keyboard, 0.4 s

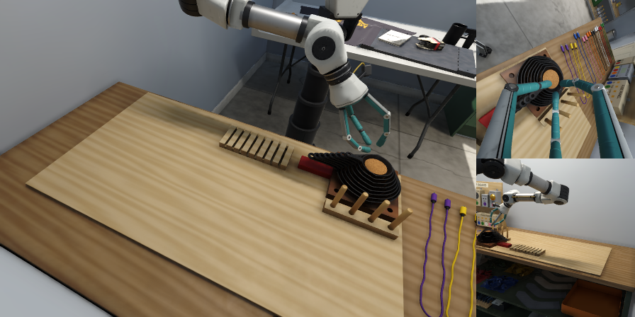R 377 424 462, 61 74 -28, -2 -34 -94, 20, tips 0 -16 200, 15 9 199, -14 8 199. Base. Camera 596, 4 73 68, 100 -6 0

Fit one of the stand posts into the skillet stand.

-
